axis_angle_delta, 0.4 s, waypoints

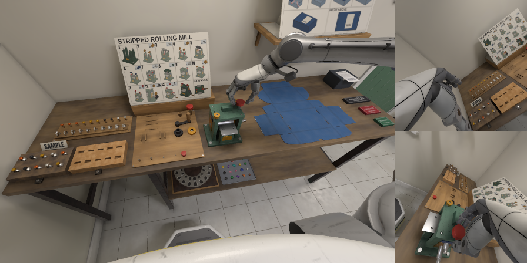R 572 -257 196, 1 -1 -100, 30 95 -1, 38, tips 14 24 134, 26 78 135, 7 78 135, -11 44 67. L 435 517 445, 0 0 -100, -100 0 0, 104, tips 9 10 133, 25 -112 135, 6 -113 135, -11 -113 131. Base. Head -9 51. Camera 129 -11 600, 61 -10 -78, -16 -99 0

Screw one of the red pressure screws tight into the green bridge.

right position: -0.1 0.2 0.2; rotation: 0.29 0.09 0.95 1.8; gripper: 3.1; thumb: 0.1 0.3 0.0; index: 0.0 0.1 0.0; middle: 0.0 -0.7 0.0; ring: 0.0 -0.1 0.5
left position: 0.0 0.0 0.0; rotation: 0.99 0.16 -0.05 0.1
base: 0.0 0.0 0.0
